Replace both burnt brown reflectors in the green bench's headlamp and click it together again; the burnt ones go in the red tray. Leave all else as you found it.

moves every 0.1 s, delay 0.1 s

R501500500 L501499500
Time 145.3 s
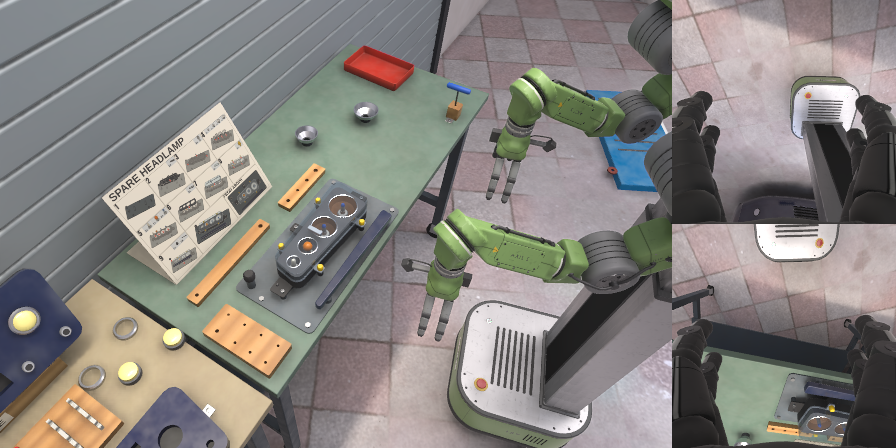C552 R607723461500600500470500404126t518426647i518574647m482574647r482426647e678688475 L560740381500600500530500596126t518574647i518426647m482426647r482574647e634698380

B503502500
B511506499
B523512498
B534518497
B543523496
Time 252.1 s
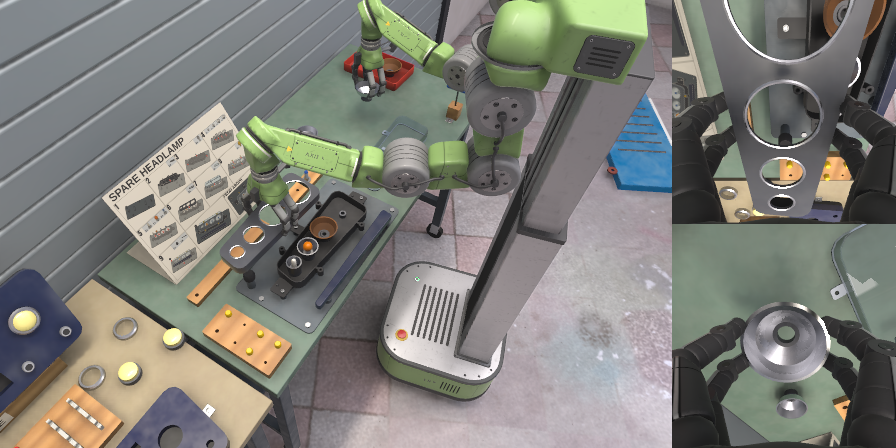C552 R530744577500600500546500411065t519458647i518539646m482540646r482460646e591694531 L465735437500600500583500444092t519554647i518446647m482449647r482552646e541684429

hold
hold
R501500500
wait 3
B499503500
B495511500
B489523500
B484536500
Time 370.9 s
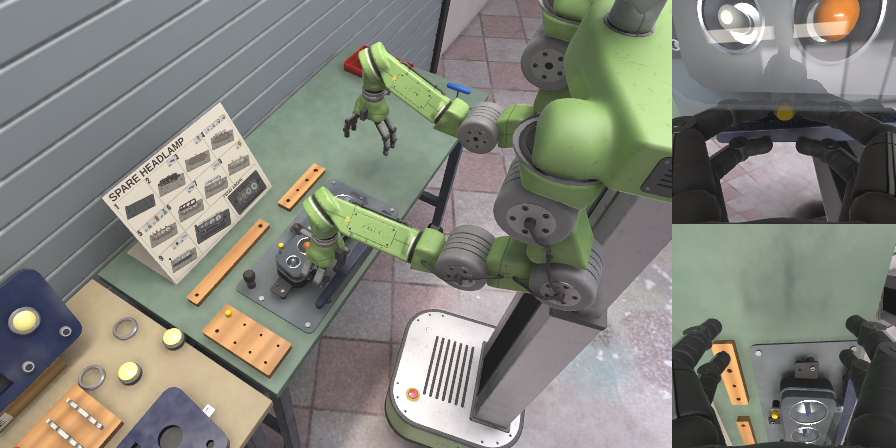C552 R529741515499600499583500444114t519435647i518565647m482565647r482435646e593698476 L498762414500600500560500580024t519520630i518480630m482482630r482519630e566692378

L501498500
L501494500
L502491499
L502491499
L501493499
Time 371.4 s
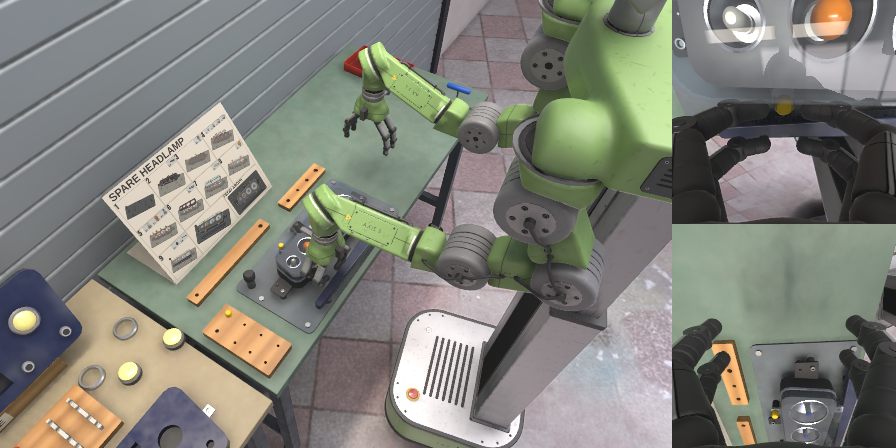C552 R529741515499600499583500444114t519435647i518565647m482565647r482435646e593698476 L498760414500600500560500580024t519520630i518480630m482480630r482520630e567691378

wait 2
L501499500
hold
Lt500494500i500505500m500505500r500495500
hold
Li500505500m500505500
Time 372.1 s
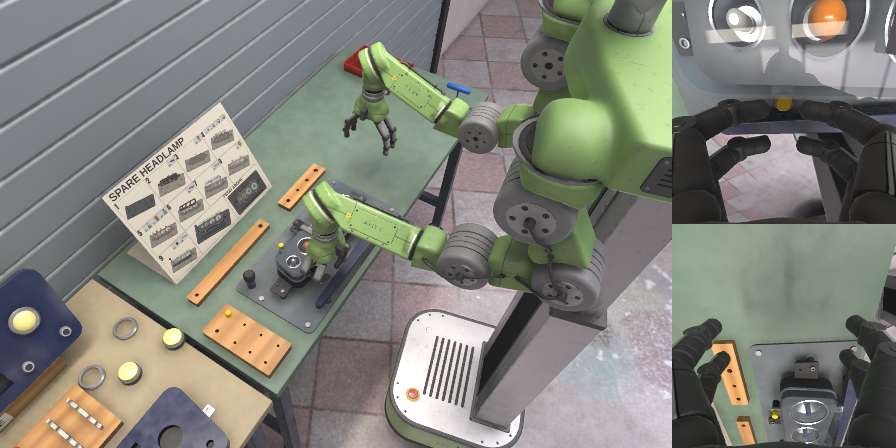C552 R529741515499600499583500444114t519435647i518565647m482565647r482435646e593698476 L499758414500600500560500580022t519519630i518481630m482481630r482519630e567690378

Lt500497500i500505500m500505500r500495500
Li500505500m500505500r500495500
Lt500498500i500505500m500505500r500495500
Lt500497500i500505500m500505500r500495500
Lt500496500i500505500m500505500r500495500
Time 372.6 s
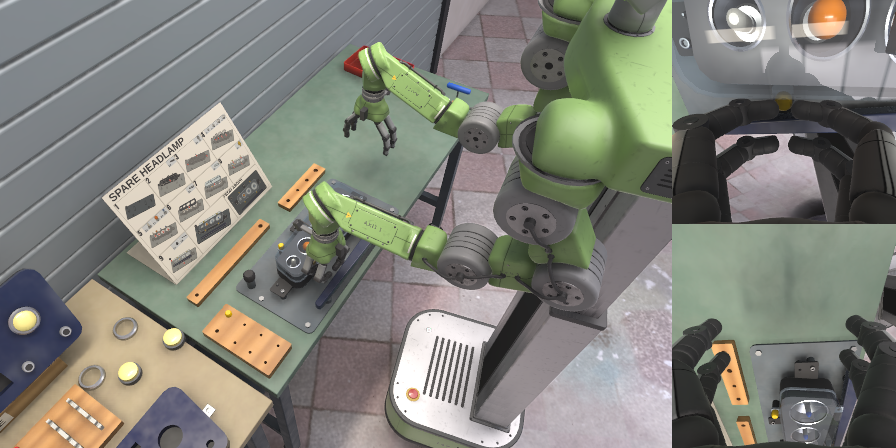C552 R529741515499600499583500444114t519435647i518565647m482565647r482435646e593698476 L499758414500600500560500580008t519513630i518489630m482489630r482511630e567690378

Lt500496500i500505500m500505500r500495500
Lt500496500i500505500m500504500r500495500
L501501499t500496500
L501504499t500496500i500502500
L501507499t500498499i500504498m500505498r500496498
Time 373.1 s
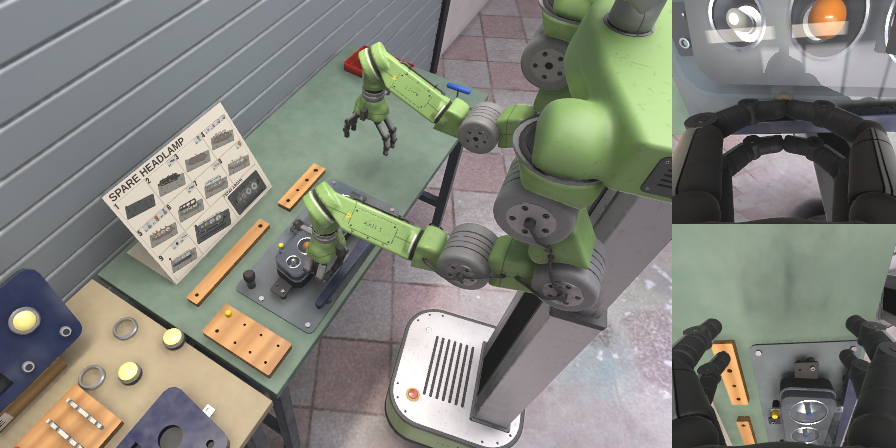C552 R529741515499600499583500444114t519435647i518565647m482565647r482435646e593698476 L499759414500600500560500580000t519508631i518494631m482493632r482506631e567690378

L502510499t500496497i500508496m500509495r500492495
L502515499t500494496i500511493m500512492r500488492
L503519499m500512492
L503521498i500510497
L503522498
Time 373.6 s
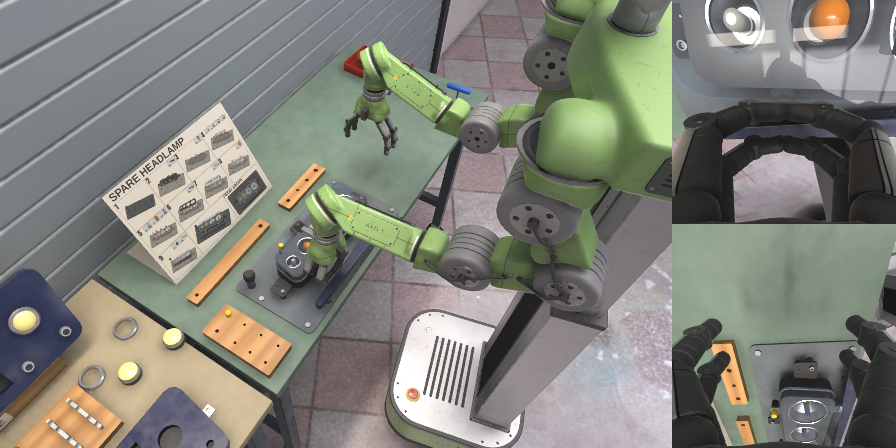C552 R529741515499600500583501444114t519435647i518565647m482565647r482435646e593698476 L498760414497600501560501580000t519506627i518495627m482495631r482506631e567691378

L503523497
hold
L503519498
L503513498
L502508498
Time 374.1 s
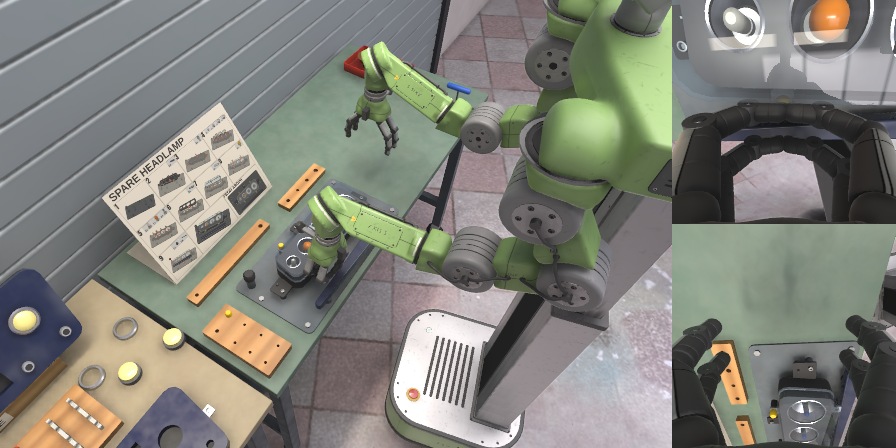C552 R530741514499600500583501444114t519435647i518565647m482565647r482435646e593698476 L498761414496600502560501580000t519507626i518495626m482495631r482506631e568692378

L502503498
L502501499
Li500510496
hold
hold
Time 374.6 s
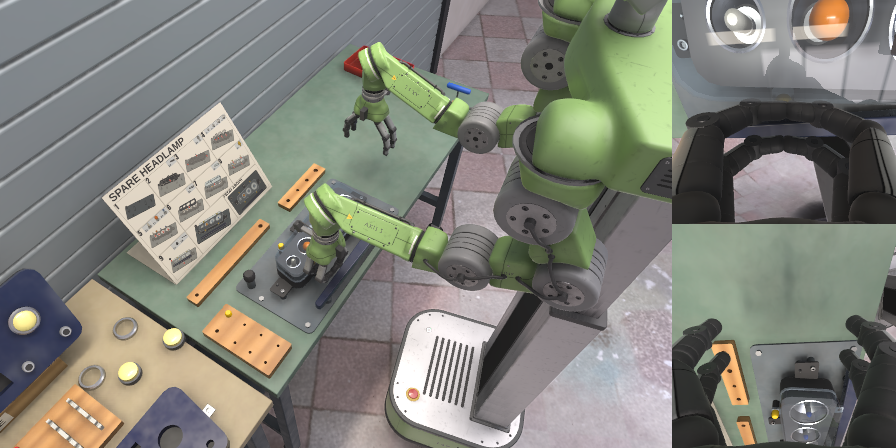C552 R529742515499600499583500444114t519435647i518565647m482565647r482435646e593698476 L498760414499600501561500580000t519507629i518496629m482495631r482506631e567691378

L501495499t500496498i500507496m500509494r500491494
L501486499t500504500i500497499m500499497r500501497
L498475498t500513502i500485501m500487499r500513499
L494469496t500515501i500482501m500483500r500517500
L482476490i500485502
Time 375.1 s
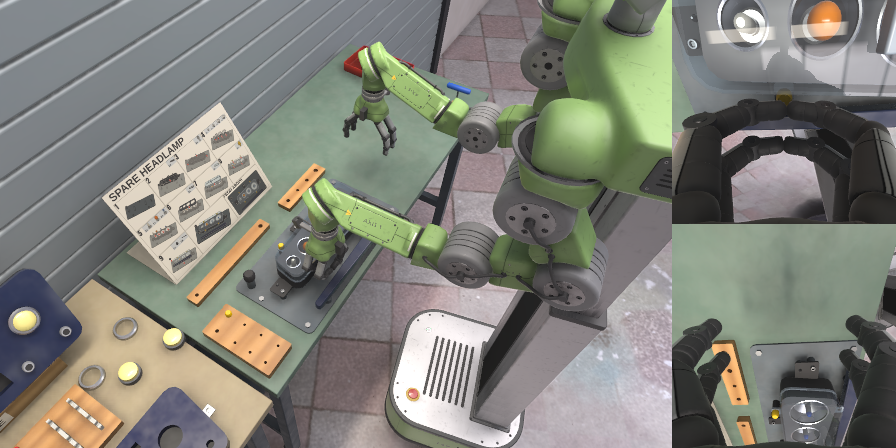C552 R529742515499600499583500444114t519435647i518565647m482565647r482435646e593698476 L498754414500600500560500580003t519511630i518492629m482492629r482508629e567688378

L469489483r500508501
L459497479t500502500
L454499477500499500500
L453500476
L453500476499499501500
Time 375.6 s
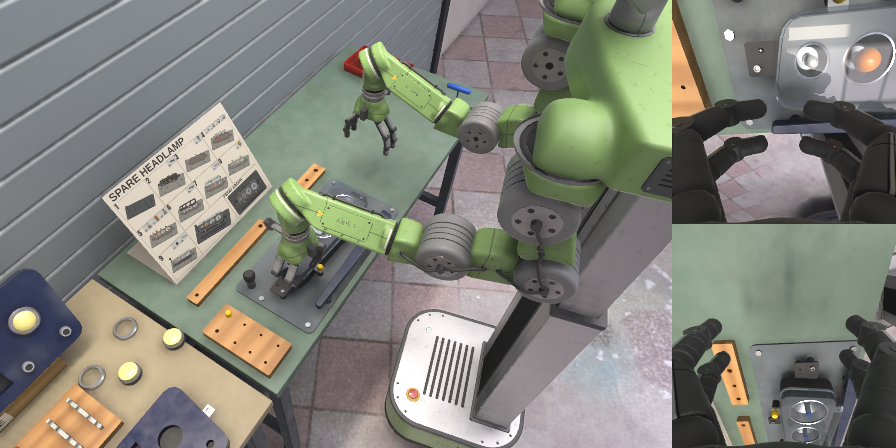C552 R529741515499600499583500444114t519435647i518565647m482565647r482435646e593698476 L481748406501600500560499580030t519523631i518478631m482478630r482523630e553685380

L454499476499499501500
L454499476500498501500
L454500476
L455503477
L463515481500499501500
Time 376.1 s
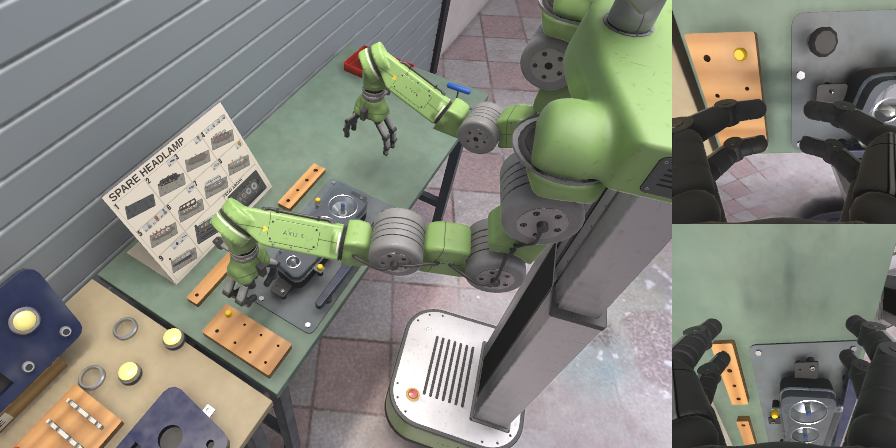C552 R529741515499600500583500444114t519435647i518565647m482565647r482435646e593698476 L455748393501600500558499581030t519523631i518478631m482477630r482523631e531680379

L474529487
L488538494500499502500
L497538498
L502531500
L502522500
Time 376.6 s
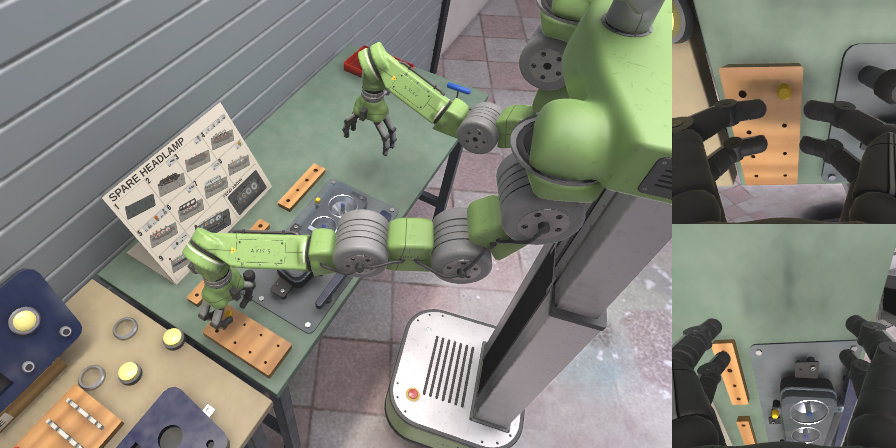C552 R528741514499600500583500444114t519435647i518565647m482565647r482435646e593698476 L443763387501600500557499582030t519523631i518478631m482477630r482523631e517681378

L502517501
L502514500
L501507500
hold
hold
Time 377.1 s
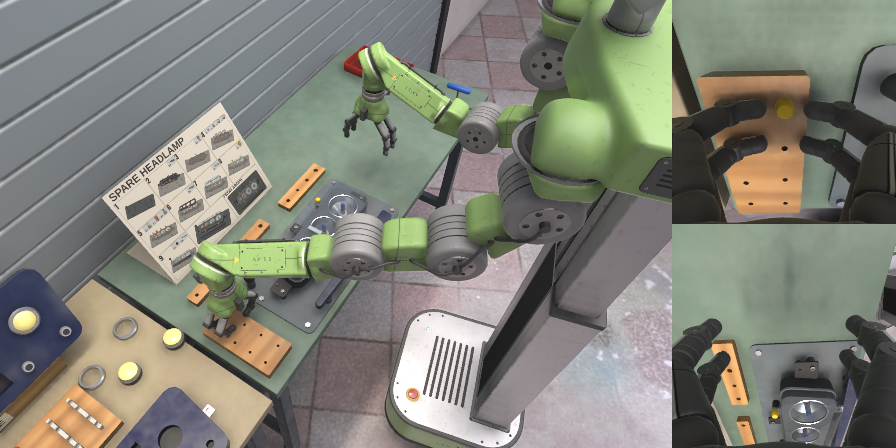C552 R529741515499600500583500444114t519435647i518565647m482565647r482435646e593698476 L443772387500600500557500582030t519523631i518478631m482477630r482523631e516683378

L502499500
Lt500495500i500503500m500503500r500497500
Lt500493500i500505500m500505500r500495500
Li500505500e500502501
Li500505500m500505500r500495500
Lt500498500i500505500m500505500r500495500
